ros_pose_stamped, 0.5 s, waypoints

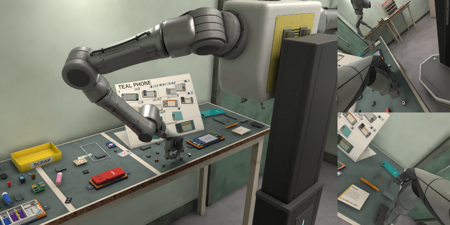R 370 -467 131, 0 0 -100, 100 -3 0, 104, tips 9 -10 133, 25 112 135, 7 113 135, -11 113 131. L 347 102 27, -1 0 -100, 9 100 0, 0, tips 18 -41 122, 19 -59 124, 7 -47 76, -11 -44 68. Base. Camera -518 901 697, 69 -62 -37, -66 -75 2
right_pose: {position: {x: 0.3697, y: -0.4671, z: 0.1312}, orientation: {x: -0.718, y: -0.696, z: 0.001, w: 0.001}}
right_gripper: {position: 0.1037}
right_thumb: {thumb_x: 0.0088, thumb_y: -0.0100, thumb_z: 0.1331}
right_index: {index_x: 0.0249, index_y: 0.1123, index_z: 0.1349}
right_middle: {middle_x: 0.0065, middle_y: 0.1127, middle_z: 0.1353}
right_ring: {ring_x: -0.0114, ring_y: 0.1131, ring_z: 0.1313}
left_pose: {position: {x: 0.3468, y: 0.1021, z: 0.0271}, orientation: {x: -0.043, y: -0.999, z: 0.000, w: 0.003}}
left_gripper: {position: 0.0000}
left_thumb: {thumb_x: 0.0180, thumb_y: -0.0407, thumb_z: 0.1222}
left_index: {index_x: 0.0192, index_y: -0.0589, index_z: 0.1237}
left_middle: {middle_x: 0.0072, middle_y: -0.0468, middle_z: 0.0764}
left_ring: {ring_x: -0.0108, ring_y: -0.0436, ring_z: 0.0678}
base: {forward: 0.0000, left: 0.0000, turn_left: 0.000}

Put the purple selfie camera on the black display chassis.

right_pose: {position: {x: 0.3699, y: -0.4674, z: 0.1309}, orientation: {x: -0.718, y: -0.696, z: 0.001, w: 0.001}}
right_index: {index_x: 0.0249, index_y: 0.1122, index_z: 0.1349}
right_middle: {middle_x: 0.0065, middle_y: 0.1127, middle_z: 0.1354}
right_ring: {ring_x: -0.0114, ring_y: 0.1131, ring_z: 0.1314}
left_pose: {position: {x: 0.3992, y: -0.0404, z: 0.0405}, orientation: {x: 0.017, y: -0.989, z: 0.060, w: 0.135}}
left_thumb: {thumb_x: 0.0180, thumb_y: -0.0434, thumb_z: 0.1212}
left_index: {index_x: 0.0191, index_y: -0.0575, index_z: 0.1224}
left_middle: {middle_x: 0.0070, middle_y: -0.0467, middle_z: 0.0769}
left_ring: {ring_x: -0.0108, ring_y: -0.0436, ring_z: 0.0681}
base: {forward: 0.0001, left: 0.0000, turn_left: 0.000}
